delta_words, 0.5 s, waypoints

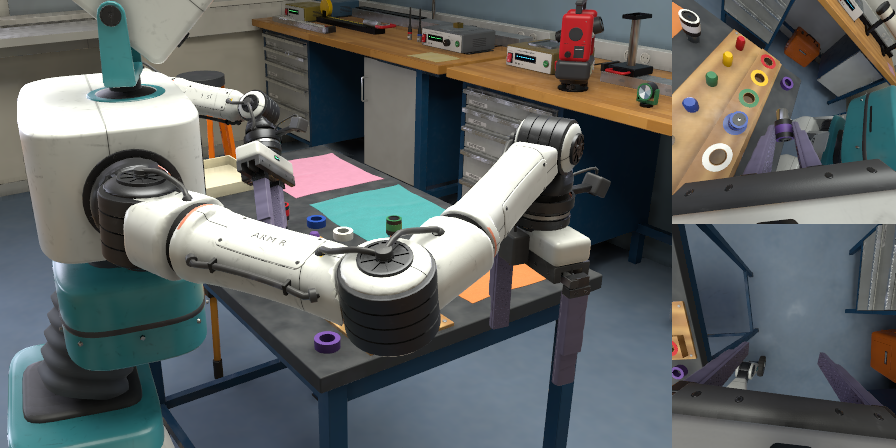R 232 513 829, 0 100 0, 35 0 -94, 128. L -116 545 1231, 13 73 -67, -42 -57 -70, 31. Base. Camera 628, -1 39 92, 100 2 0

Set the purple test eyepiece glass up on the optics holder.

R right 0 L left 2 up 28 away 36 tipnear 6 ccw 24 tipleft 22 close 7 B500500500
